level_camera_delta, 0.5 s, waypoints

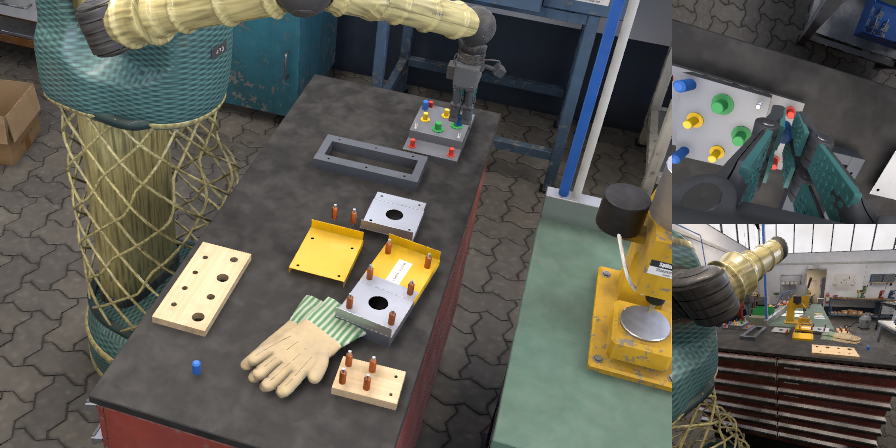R 375 1084 1806, 0 100 -2, -31 -2 -95, 10. Base. Camera 1214, 4 62 78, 100 -7 0

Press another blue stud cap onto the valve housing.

R512538534500500499490 B500500500
